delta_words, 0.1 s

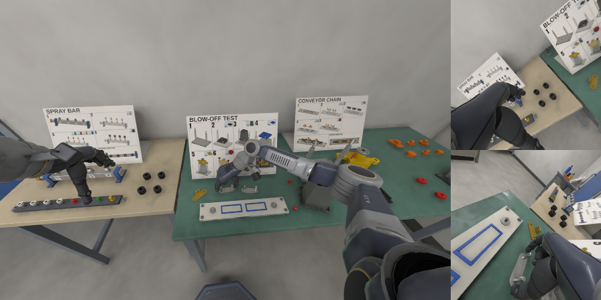R 5 584 385, 0 100 0, -98 0 -21, 47, tips 15 4 124, 15 89 125, 6 44 74, -10 40 66, -22 39 60. L -335 328 242, 0 100 0, 11 0 -99, 96, tips 15 12 123, 21 -106 124, 4 -106 125, -13 -107 122, -28 -104 102. Base. Camera 606, 0 67 74, 100 0 0

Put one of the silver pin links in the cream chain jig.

R right 0 tipaway 0 close 7t500505500i500495500m500500499r500500500l500500500 L right 0 B500500500
